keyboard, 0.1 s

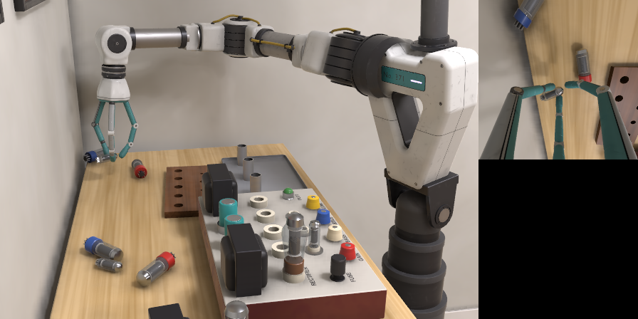R -334 497 1411, -8 100 -6, 91 4 -42, 24, tips 0 -14 201, 20 11 200, -15 11 202. Base. Camera 570, 0 34 94, 100 1 0

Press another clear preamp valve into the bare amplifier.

> d7 r11 s14 e5 l1 x15
